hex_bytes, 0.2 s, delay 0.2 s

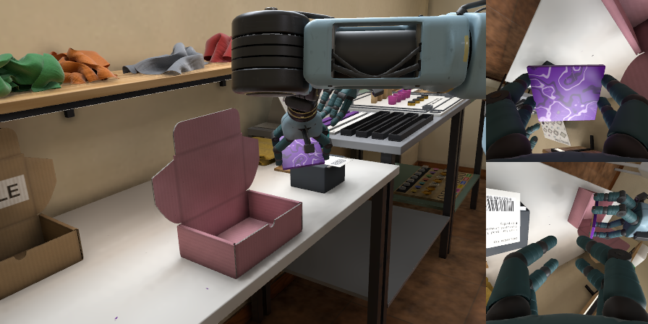R 204 214 1065, -59 68 -43, -19 -64 -75, 25, tips 19 -21 131, 19 21 132, -19 20 131, -19 -21 131. L 117 271 932, 4 80 60, -100 7 -2, 89, tips 18 52 131, 19 -54 132, -19 -53 132, -19 53 131. Base. Camera 428, -2 30 96, 100 5 0

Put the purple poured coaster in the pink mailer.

69E5B0898A1B7907F7C7A8008008008008008008008008008008008008EEA407AC6C2A154F9552800800800800800800800800800800800800800800800
